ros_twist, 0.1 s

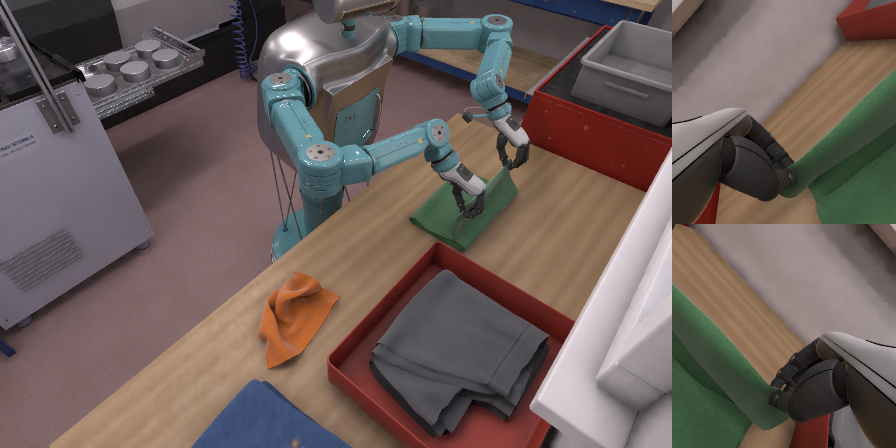R 585 -101 117, 11 1 -99, 99 10 11, 0, tips 16 43 123, 22 57 125, 4 56 125. L 587 137 118, 12 -1 -99, -99 5 -13, 0, tips 13 -41 123, 17 -57 125, 5 -55 124. Base. Camera 817 -874 867, -44 51 -74, 76 65 0

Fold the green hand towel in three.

right_twist: {linear: {x: -0.084, y: 0.003, z: -0.050}, angular: {x: 0.03, y: -0.07, z: 0.00}}
right_gripper: {position: 0.000}
right_thumb: {thumb_x: 0.000, thumb_y: 0.000, thumb_z: 0.000}
right_index: {index_x: 0.000, index_y: 0.000, index_z: 0.000}
right_middle: {middle_x: 0.000, middle_y: 0.000, middle_z: 0.000}
left_twist: {linear: {x: -0.081, y: 0.005, z: -0.045}, angular: {x: -0.01, y: -0.12, z: 0.00}}
left_gripper: {position: 0.000}
left_thumb: {thumb_x: 0.000, thumb_y: 0.000, thumb_z: 0.000}
left_index: {index_x: 0.000, index_y: 0.000, index_z: 0.000}
left_middle: {middle_x: 0.000, middle_y: 0.000, middle_z: 0.000}
cmd_vel: {linear: {x: 0.000, y: 0.000}, angular: {z: 0.00}}
